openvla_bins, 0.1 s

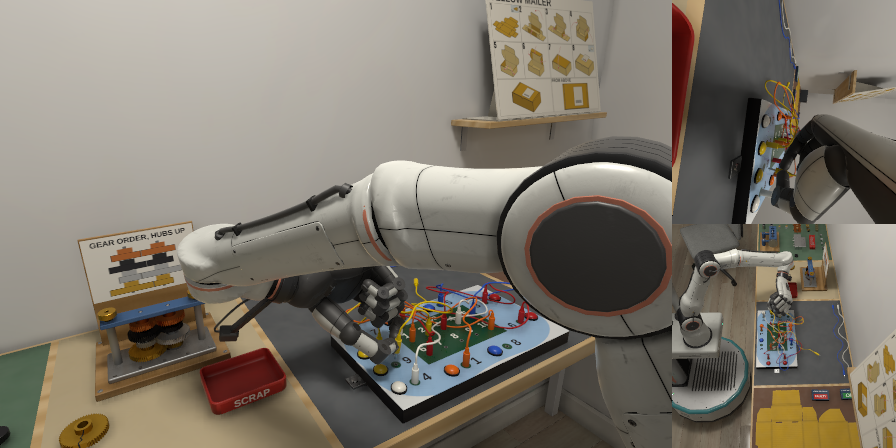R 97 178 598, 77 63 -14, 43 -35 83, 0, tips 25 53 155, 27 77 157, 9 62 94, -14 59 84, -31 57 76. Base. Camera 419, -3 -95 -31

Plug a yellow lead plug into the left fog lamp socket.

128 129 128 127 129 127 0 128 128 128 128 128 128 128 128 128 128 128 128 128 128 128 128 128 128
